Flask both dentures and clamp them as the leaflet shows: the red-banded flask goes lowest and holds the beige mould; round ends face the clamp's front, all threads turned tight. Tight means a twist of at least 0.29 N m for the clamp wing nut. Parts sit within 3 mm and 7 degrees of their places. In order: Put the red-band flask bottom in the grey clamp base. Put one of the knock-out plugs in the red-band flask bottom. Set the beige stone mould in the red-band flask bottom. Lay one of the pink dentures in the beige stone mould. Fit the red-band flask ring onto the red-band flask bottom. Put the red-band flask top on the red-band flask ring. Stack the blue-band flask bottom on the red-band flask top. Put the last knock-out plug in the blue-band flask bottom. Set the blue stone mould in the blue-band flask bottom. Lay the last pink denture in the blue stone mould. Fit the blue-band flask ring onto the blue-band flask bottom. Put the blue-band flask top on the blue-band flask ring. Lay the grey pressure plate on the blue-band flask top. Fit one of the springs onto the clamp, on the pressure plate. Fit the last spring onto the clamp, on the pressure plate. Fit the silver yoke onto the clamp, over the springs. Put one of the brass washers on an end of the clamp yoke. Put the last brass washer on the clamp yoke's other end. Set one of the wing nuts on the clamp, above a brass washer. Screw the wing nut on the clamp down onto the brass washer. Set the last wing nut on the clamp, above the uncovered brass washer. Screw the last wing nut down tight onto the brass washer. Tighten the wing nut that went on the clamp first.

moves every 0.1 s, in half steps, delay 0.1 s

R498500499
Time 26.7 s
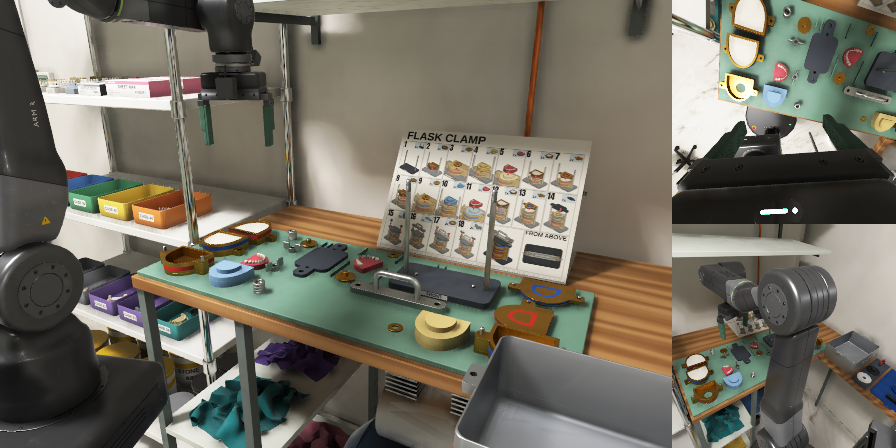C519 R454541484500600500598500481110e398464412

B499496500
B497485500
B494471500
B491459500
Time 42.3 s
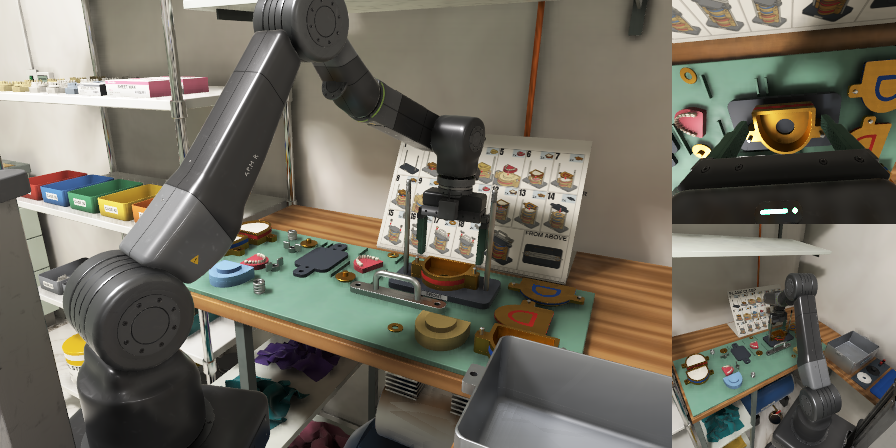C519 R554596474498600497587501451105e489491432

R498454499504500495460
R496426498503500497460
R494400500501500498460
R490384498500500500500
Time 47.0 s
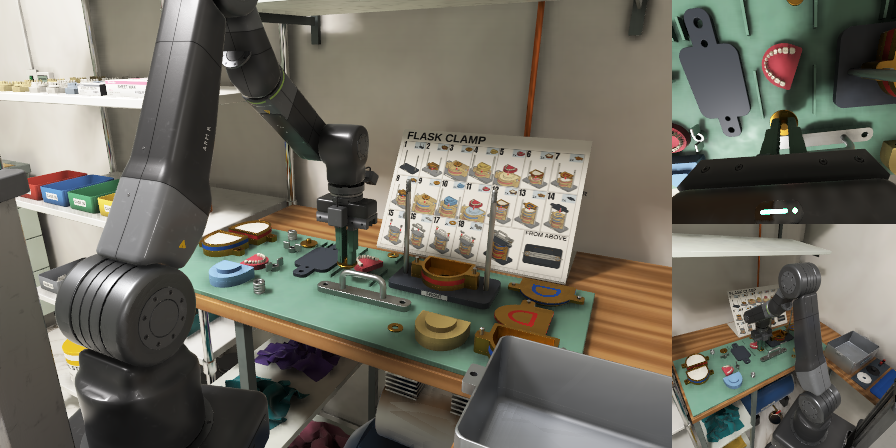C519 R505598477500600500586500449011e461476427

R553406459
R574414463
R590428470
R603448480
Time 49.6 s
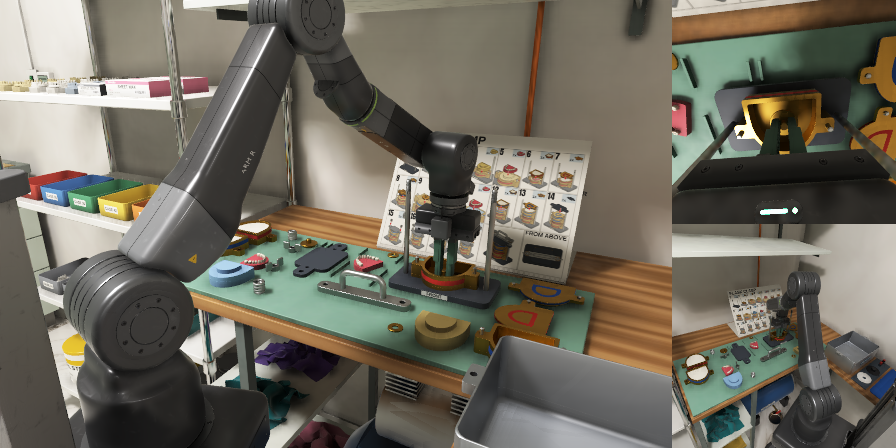C519 R551603468500600500586500449011e487489430

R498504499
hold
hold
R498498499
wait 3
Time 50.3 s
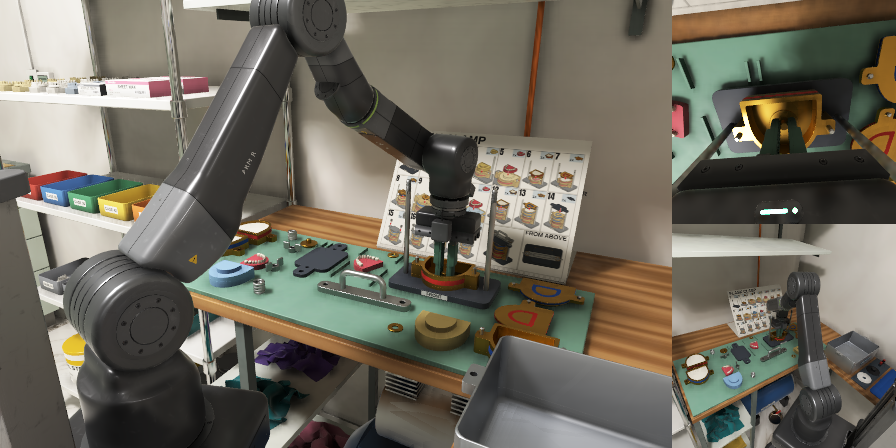C519 R551604468500600500586500449011e488489430

R498498499500500500510
R498498499500500500509
hold
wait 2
R497484497
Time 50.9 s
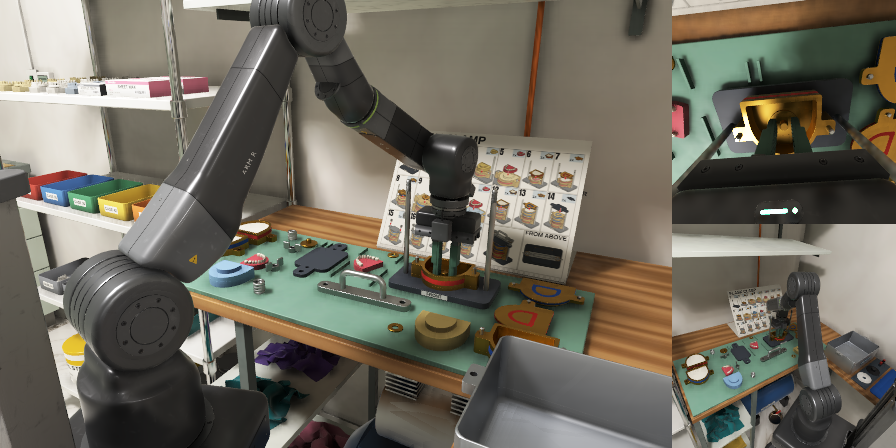C519 R551604468500600500586500449020e488489430

R496470494
R491462475
R483460452500500500540
R477460424500500500540
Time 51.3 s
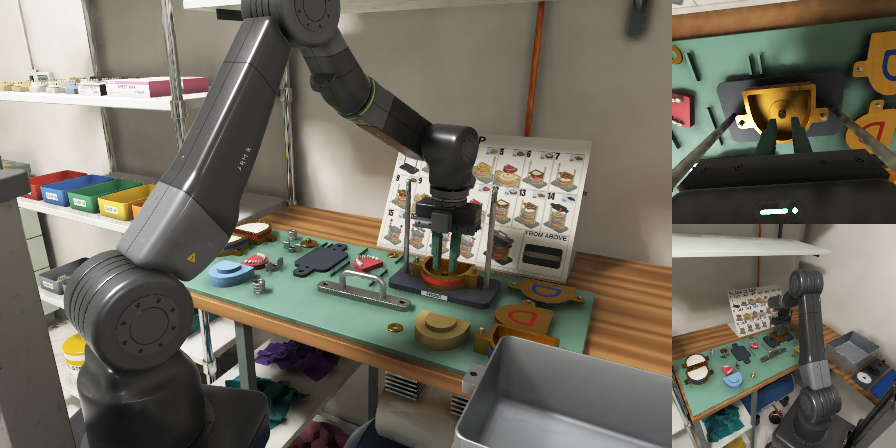C519 R550598464500600500586500449020e486486427

R472464400500500500540
R471480386500500500540
R472498385500500500539
R475514397
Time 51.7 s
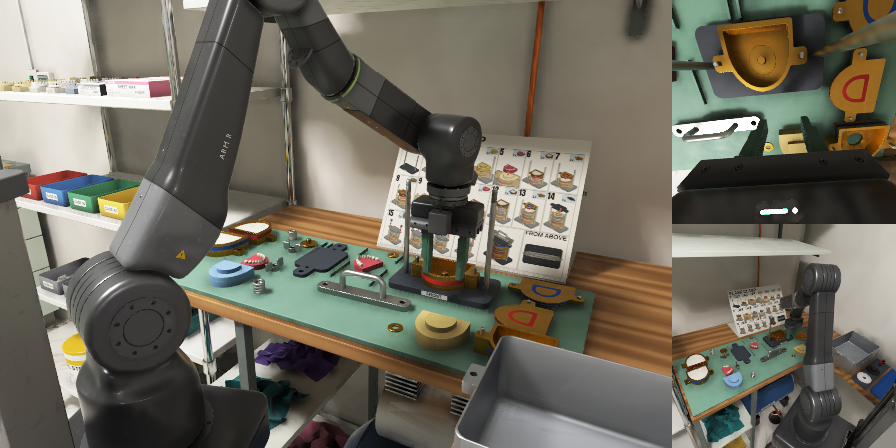C519 R545593442500600500586500449057e479477414

R478522411
R486522440
R491518468
R494510489
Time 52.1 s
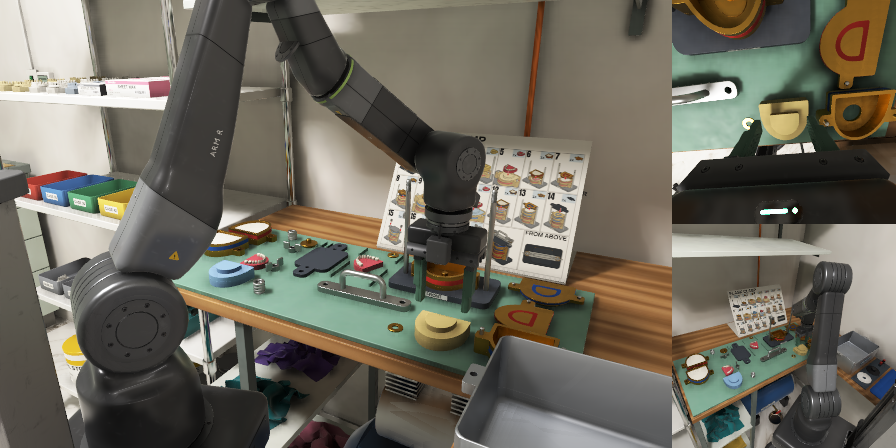C519 R542597426500600501586500449064e477474406

R497502497
hold
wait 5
R500500500
hold
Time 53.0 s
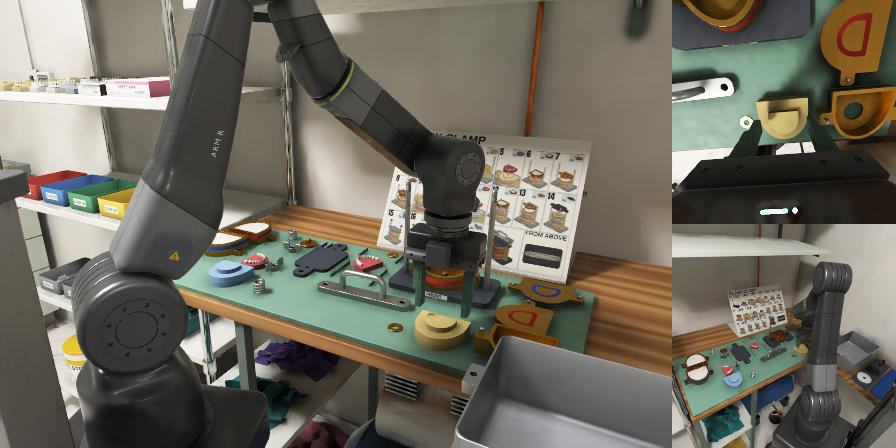C519 R541598425500600500586500449064e478474406

hold
hold
R496512500500498500500
R496526500500496500500
R496530500
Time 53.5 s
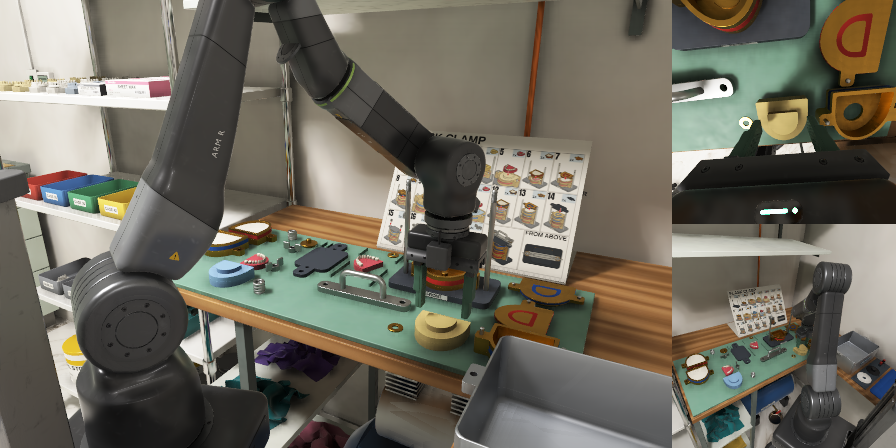C519 R542599425500600500587500450064e479475407

R496524500
R496512498
hold
hold
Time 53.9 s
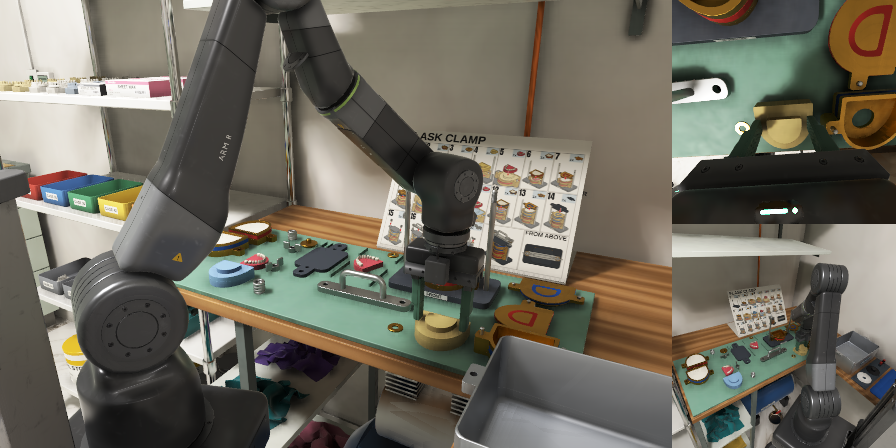C519 R541604425500600500587500451064e482477409

R498498499500500500460
R497498501500500500460
R497500501500500500460
R498500499
R498498499501500498460
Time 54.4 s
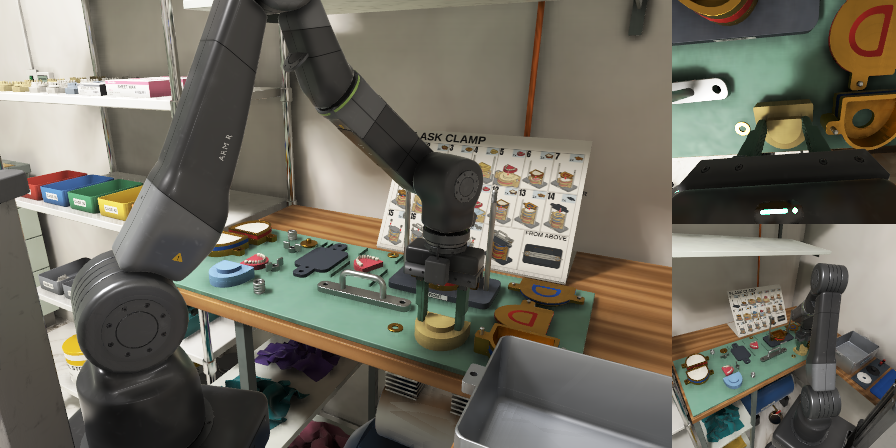C519 R541604425500600500587500451047e482477409

R498498499500500500490
R498498499500500500490
R500498500500500500490
hold
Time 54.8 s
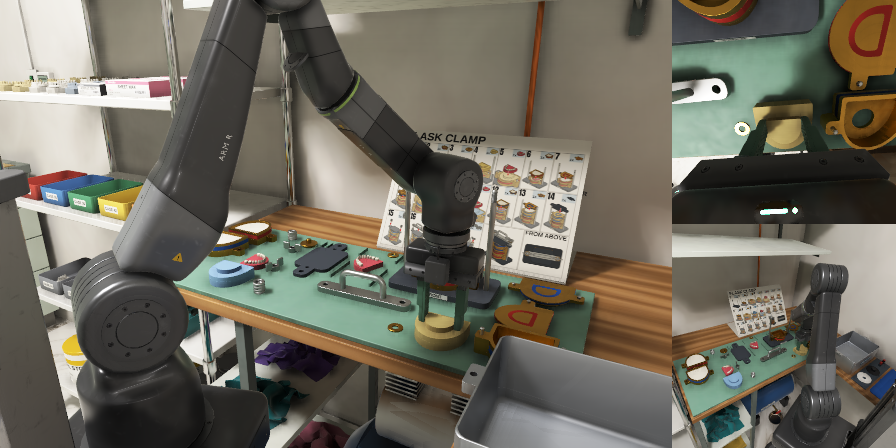C519 R541604425500600500587500451047e482477409

R498498499
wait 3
R498480499
R498460504
R498444521
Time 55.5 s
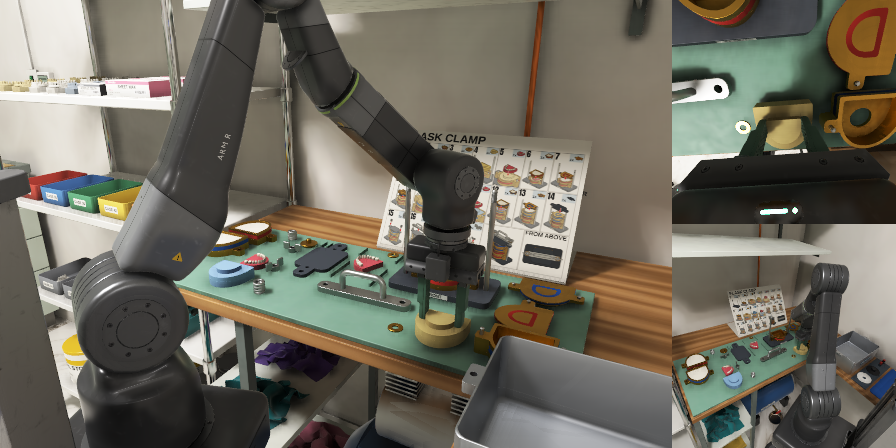C519 R541602425500600500587500451047e481476408

R499436540
R502428564
R508426581500502500500
R516442597
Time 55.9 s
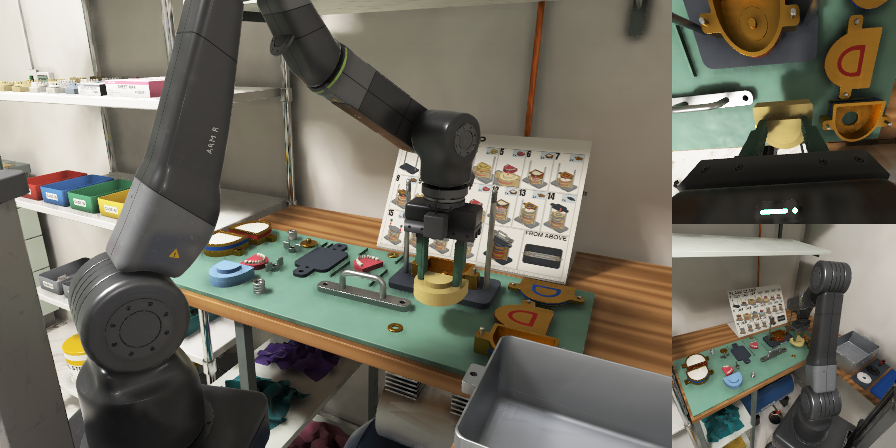C519 R542588436500600500587500451047e474473407

R524464605
R530494605
R534516601
R531530582
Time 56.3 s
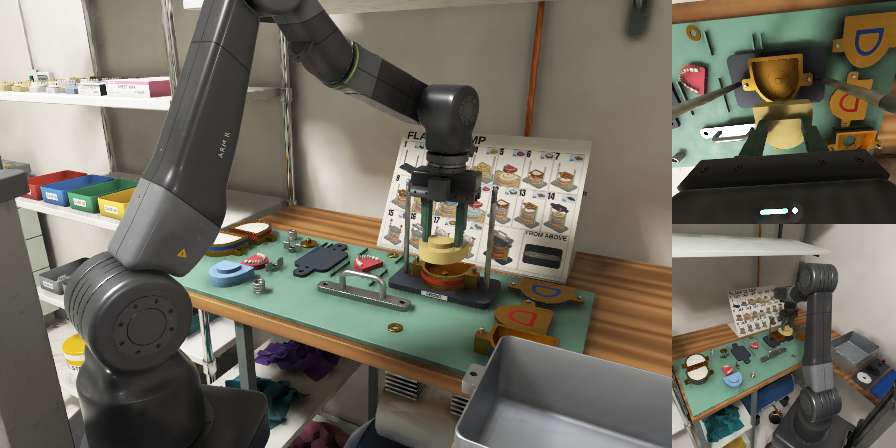C519 R548582459500600499587500450047e477477417

R524534557
R514534529503502499500
R504528510
R498516499
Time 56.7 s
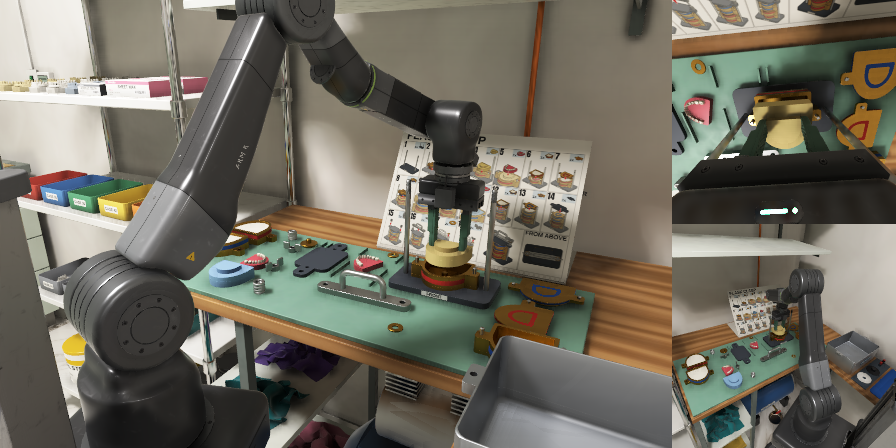C519 R552590470500600500586500449047e484485427

hold
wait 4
R497496497
hold
hold
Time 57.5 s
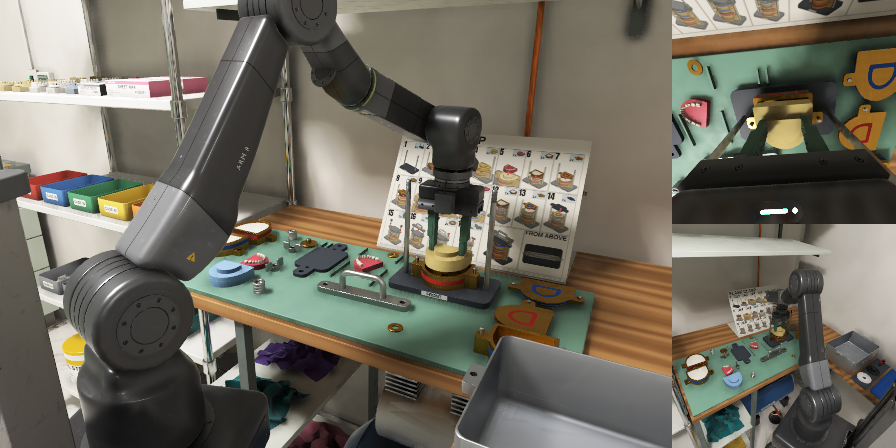C519 R552592470500600500586500449047e485486427

hold
R498498499503500497500
R498502499509500495500
R498504499509500495500
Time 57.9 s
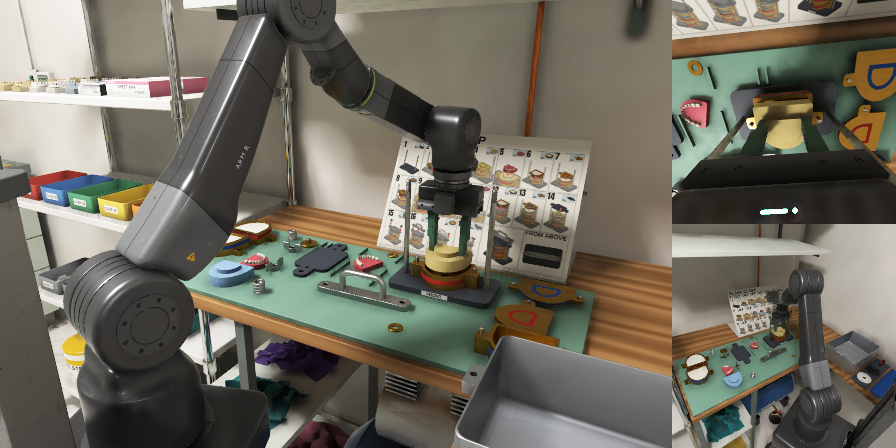C519 R552592470501600502586500450047e484485427

R499506497
R497506497
R496502494
R496500494497500501500
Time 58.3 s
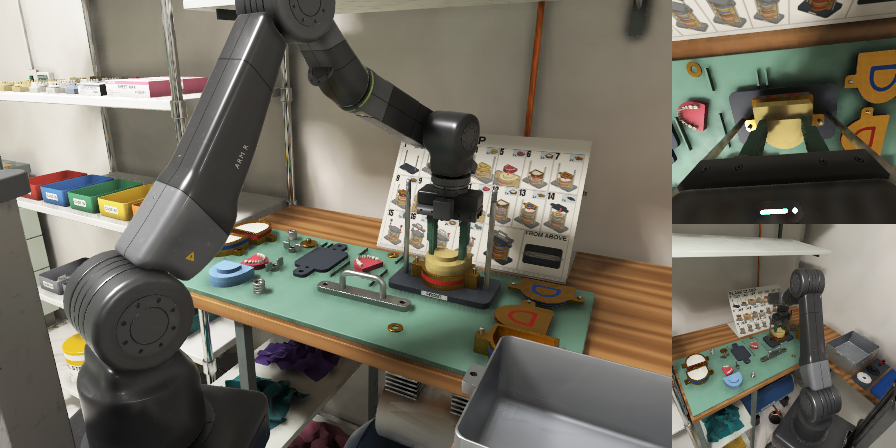C519 R552594470502600505586500450047e484485426

R497502497492500503500
R498506499491500505500
R498508499
R496508498
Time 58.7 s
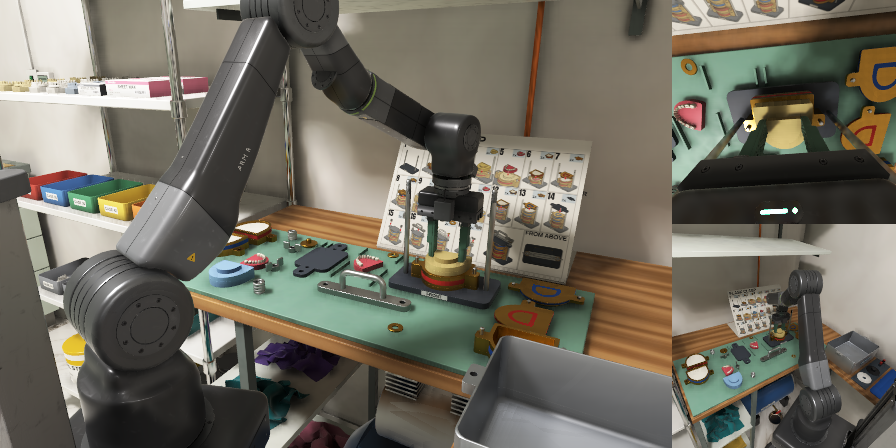C519 R552595470500600500586500450047e485486428

R496508498
R498508499
R498508499
R498508499
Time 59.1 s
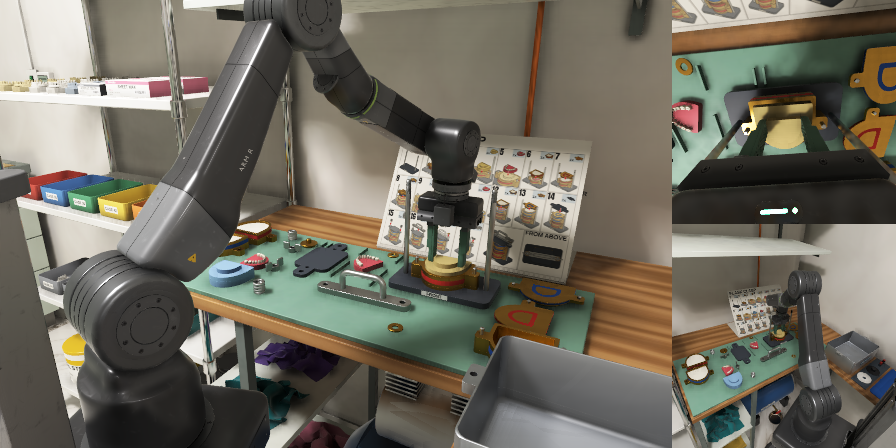C519 R552598470500600500586500450047e486487429

R498508499
R498506499
hold
hold
R498498499
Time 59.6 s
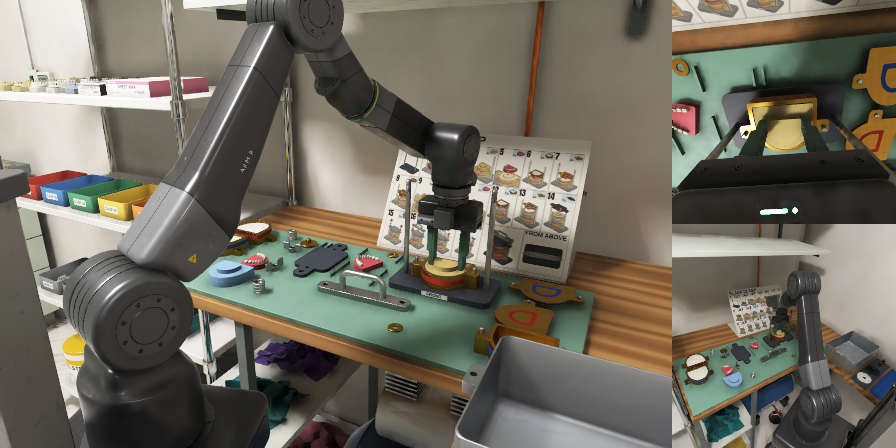C519 R552599470500600500586500450047e487488429

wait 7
R498498499500500500510
hold
hold
hold
hold
hold
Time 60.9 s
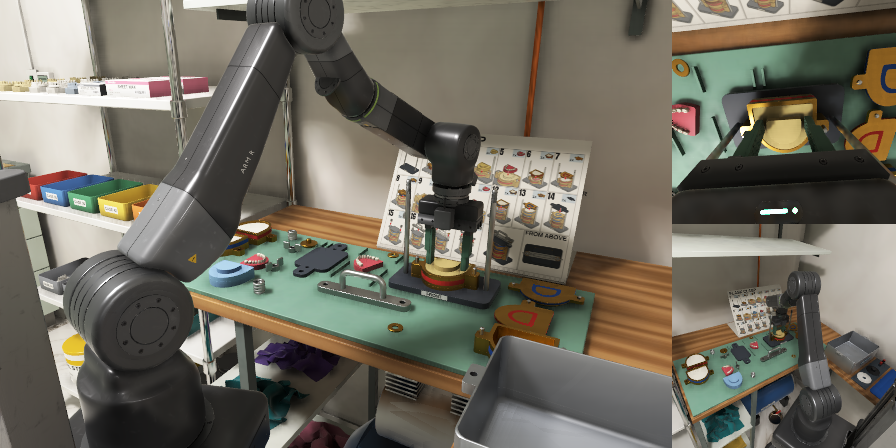C519 R553599470500600500586500450057e487488430

R497494497500502500500
R497480497500510500500
R496460498500522500500
R496430498500536500500
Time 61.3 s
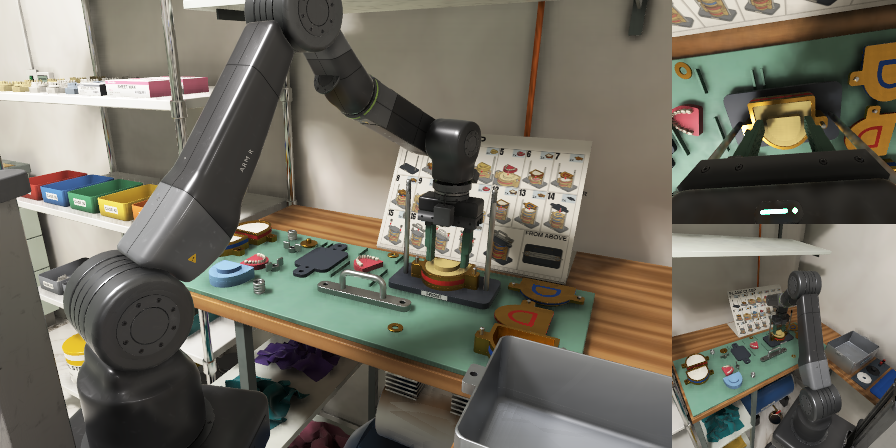C519 R552596470500600500583500445057e486488429

R494404500500550500518
R490390503500560500500
R484388507500566500500
R477398510500570500500
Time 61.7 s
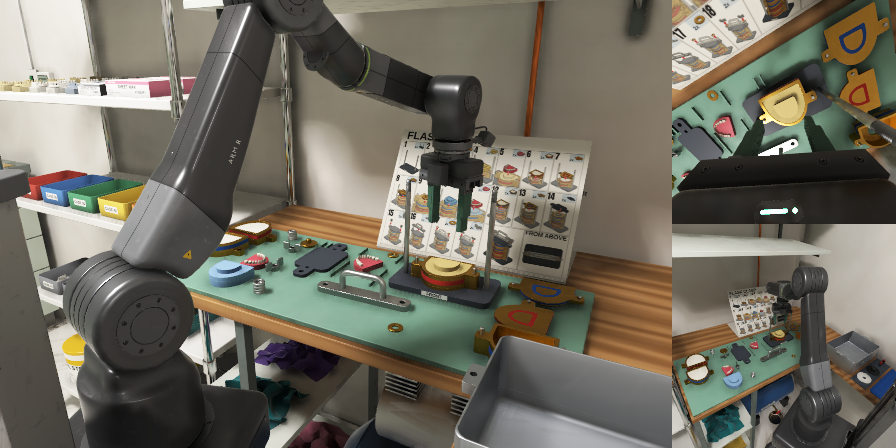C519 R551576470500600500556500417057e481482424

R466416514500570500500
R455452520500560500500
R444486527499554502500
R428516538499558502500
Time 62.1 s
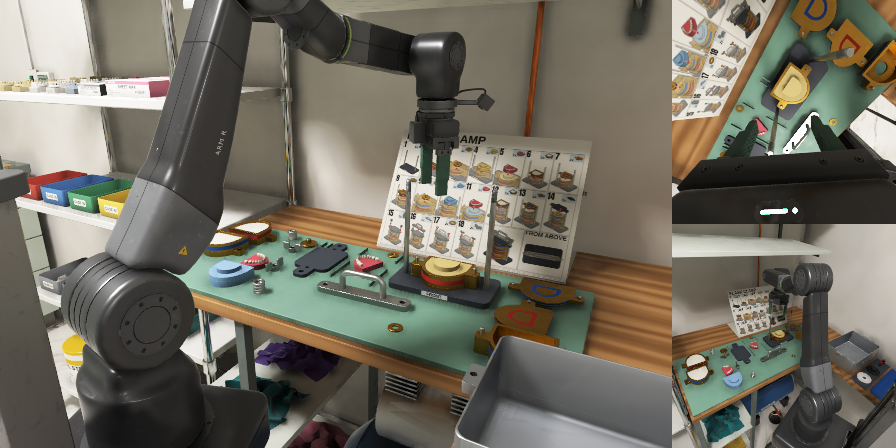C519 R543561474500600500510500401075e473477420

R416538546500566500500
R416556547500570500500
R425568545500570500500
R438582541500568500500
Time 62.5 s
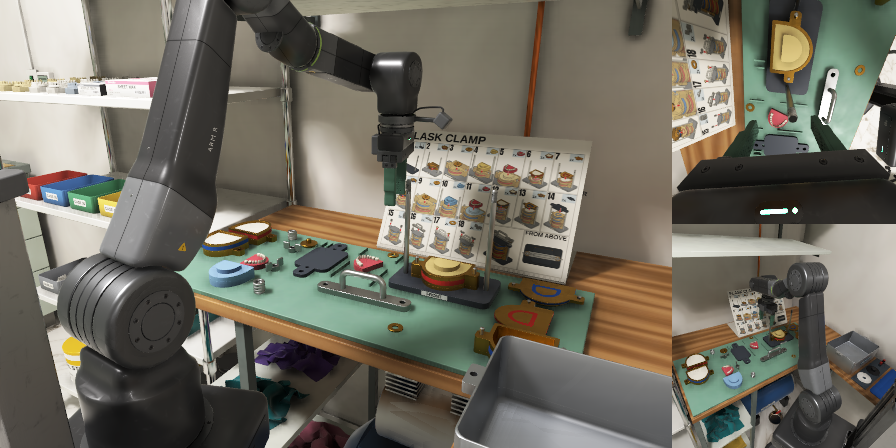C519 R526571484500600500461500408075e466476423

R450592538502564501500
R466590529503552499500
R479578519501538498500
R488558508500522500500
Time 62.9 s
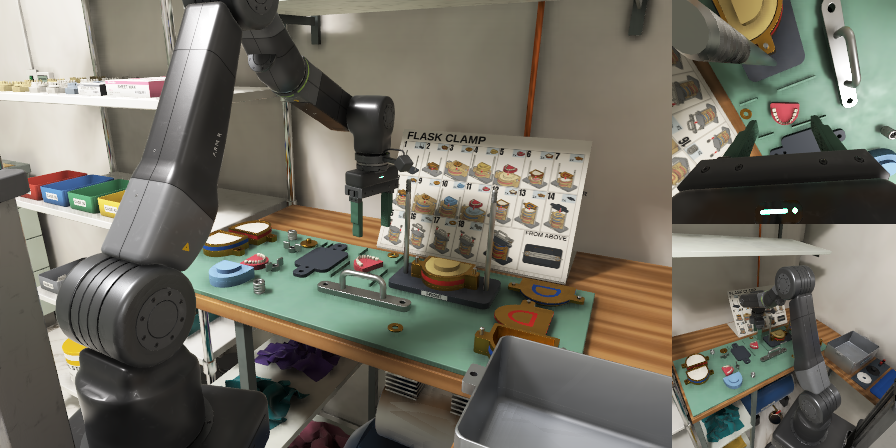C519 R517591492500600500426500433075e466480432

R497540501502510501500
R499520497
hold
R498498499
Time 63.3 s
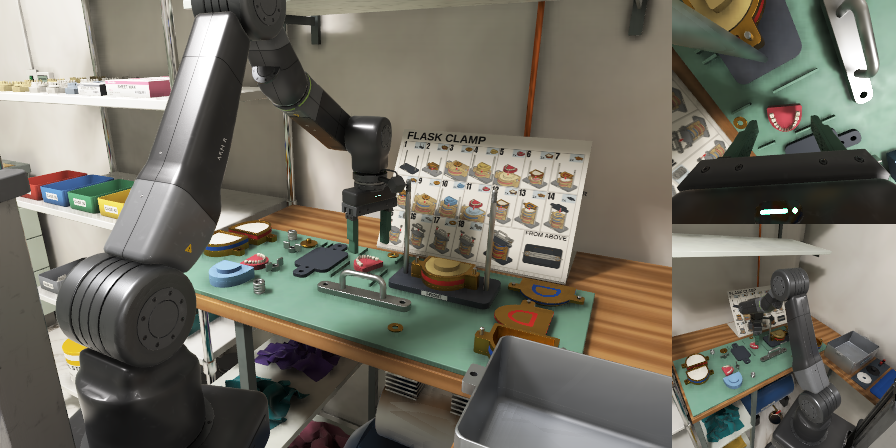C519 R516598492500600500421500439075e467484437

hold
hold
R499500497
R497512497500502500500
R496526498500504500500
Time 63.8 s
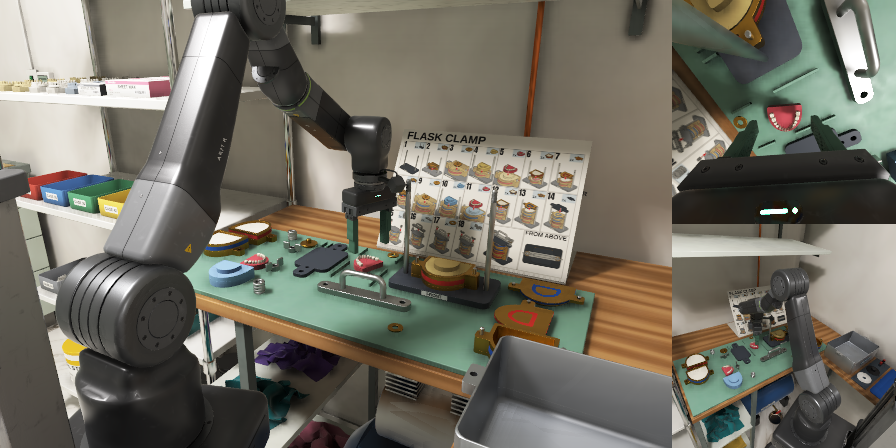C519 R516598493500600500421500438075e467484437

R496538498500504500500
R498542499500504500500
R499534497
R499524497
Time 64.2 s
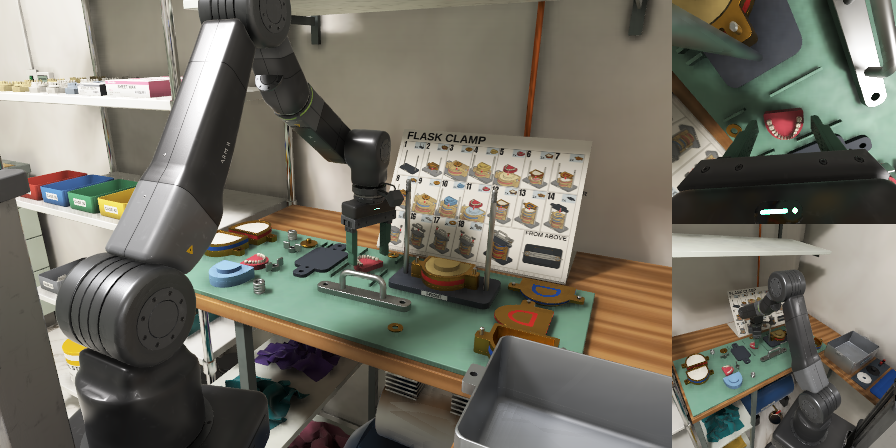C519 R516606493500600500419500441075e469487440

hold
R498502499
R498498499501500498460
R498498499500500500460
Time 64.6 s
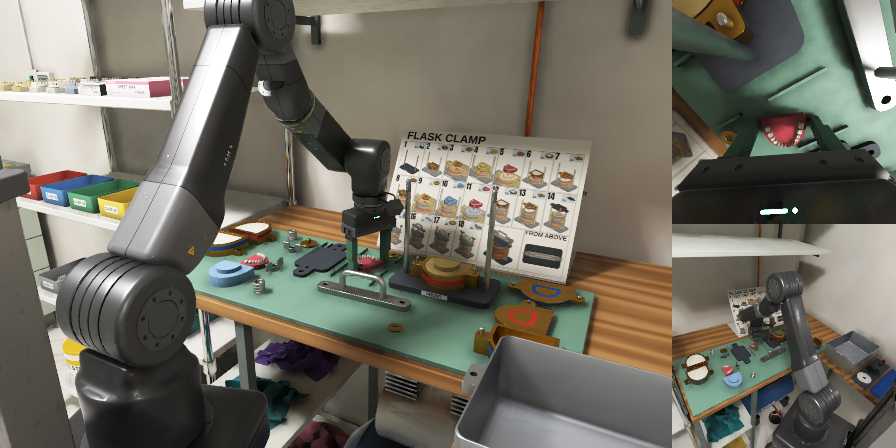C519 R516609492500600500419500441075e470488442

R499498497500500500460
R499500497500500500460
R496500498500500500490
R498500499500500500490
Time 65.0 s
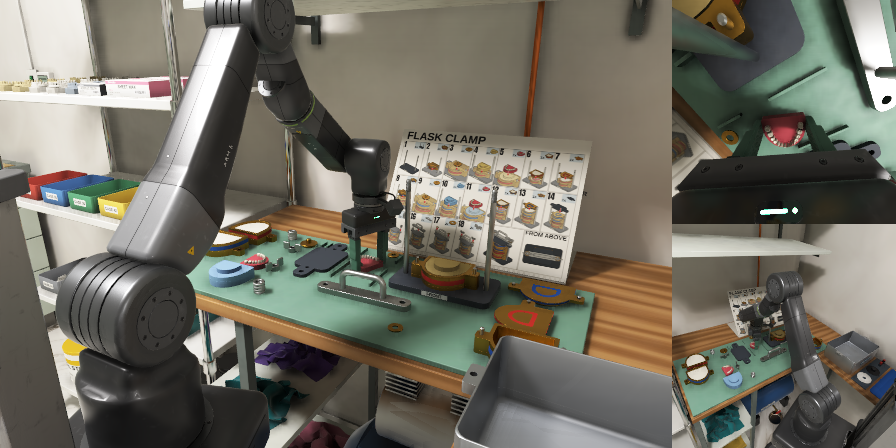C519 R516609492500600500419500441059e470488442

R498500499500500500490
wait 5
R499480497
R497454497500494500500
R496420490500470500500
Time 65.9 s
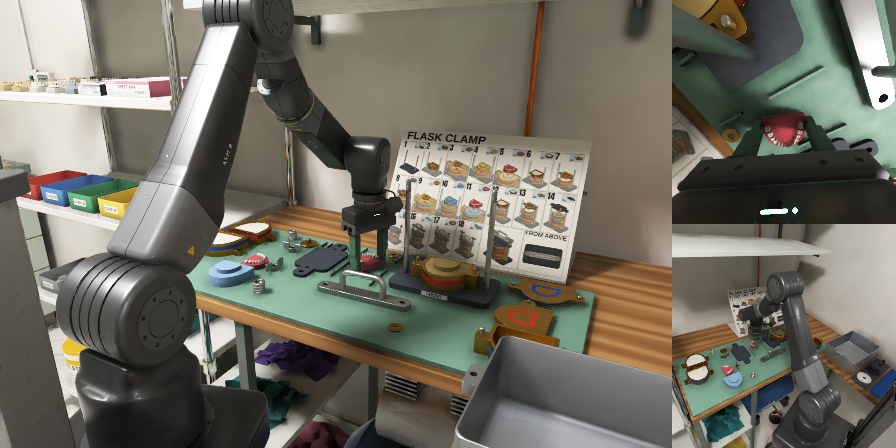C519 R516607493500600500420500441059e470487441

R495398485500444500500
R499384480500432500500
R505380478500428500500
R513380473500426500500
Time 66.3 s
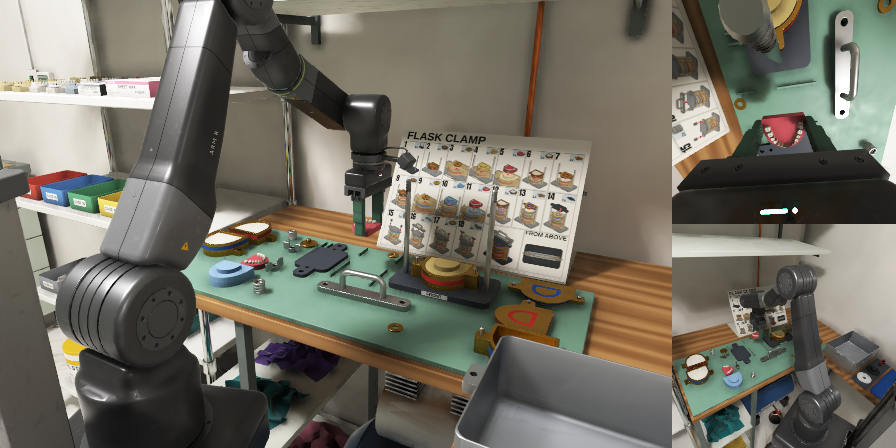C519 R516584489500600500451500413059e464479431

R524384469500428500500
R540392465500434500500
R559402462498442499500
R578422458498454499500
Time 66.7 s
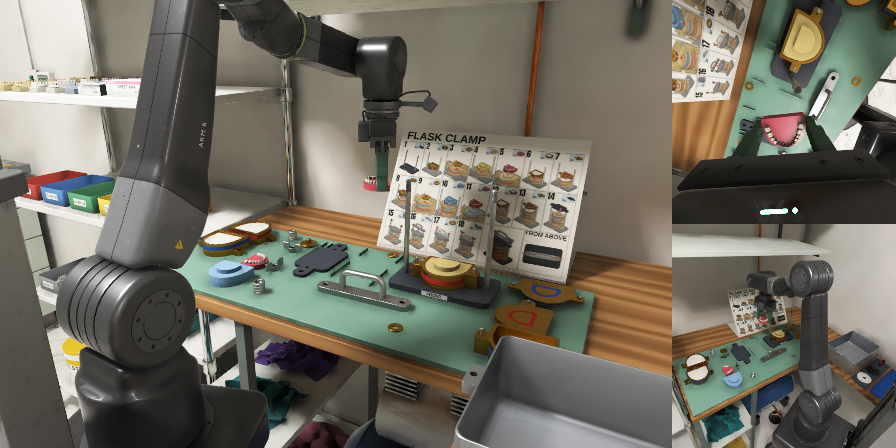C519 R523560482500600501501501400059e461473419

R590446455500464500500
R590480459500472500500
R579512465498474499500
R562556476498462499500
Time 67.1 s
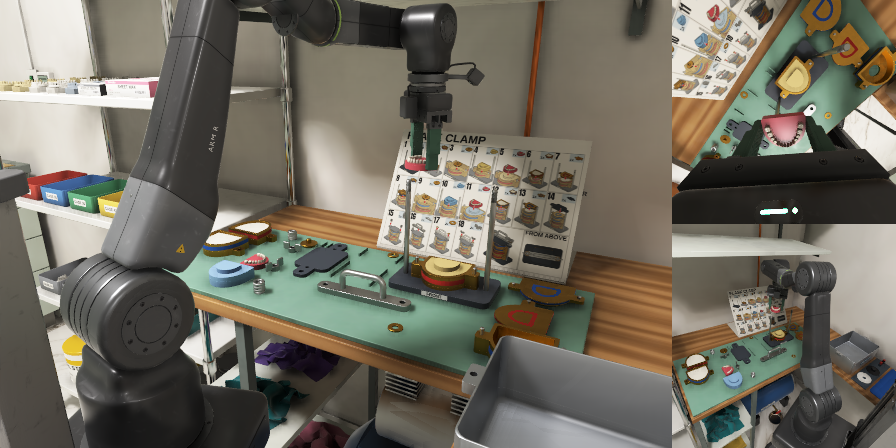C519 R542551474499600500527501404059e469475418

R544592481501448498500
R527614487501440498500
R515618491501438498500
R507614494501440498500
